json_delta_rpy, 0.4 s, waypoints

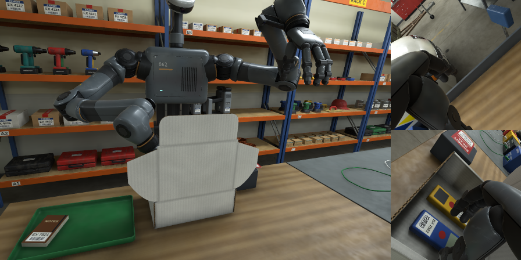R 506 -74 91, 8 1 -100, -13 99 0, 53, tips 17 12 124, 27 81 125, 6 81 125, -16 81 121. L 574 259 418, 0 0 -100, -100 0 0, 96, tips 17 13 122, 29 -106 123, 6 -107 125, -18 -107 121. Base. Camera 1087 -129 439, -93 21 -29, 21 98 4

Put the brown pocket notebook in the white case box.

{"right": {"position": {"x": 10.8, "y": -97.8, "z": 30.9}, "rotation": {"roll": 0.0, "pitch": 0.3, "yaw": -8.3}, "grip": 0.71, "thumb": {"thumb_x": 0.0, "thumb_y": -8.0, "thumb_z": 0.0}, "index": {"index_x": 1.0, "index_y": 7.9, "index_z": 0.0}, "middle": {"middle_x": 0.0, "middle_y": 7.4, "middle_z": 0.0}, "ring": {"ring_x": -0.9, "ring_y": 8.2, "ring_z": 0.0}}, "left": {"position": {"x": -0.2, "y": -0.5, "z": 0.1}}}
